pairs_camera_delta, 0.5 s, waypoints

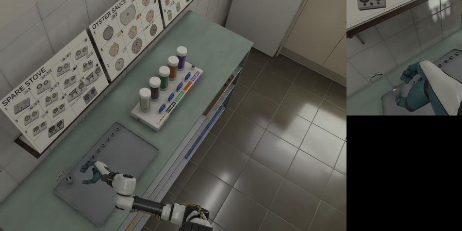R -389 265 1393, -86 40 32, -22 -85 48, 36, tips 15 21 124, 23 73 125, 7 72 125, -10 40 65, -22 39 59. Base. Camera 1485, 8 -51 -86

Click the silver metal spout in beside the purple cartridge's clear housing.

position x=-28 y=-41 z=+40 rotation rx=-1.7 ry=+9.7 rz=+16.4 grip=+1 thumb thumb_x=+0 thumb_y=-1 thumb_z=+0 index index_x=+0 index_y=+1 index_z=+0 middle middle_x=+0 middle_y=+0 middle_z=+0 ring ring_x=+0 ring_y=+0 ring_z=+0 little little_x=+0 little_y=+0 little_z=+0 | base forward=+0 left=+0 turn_left=+0.0
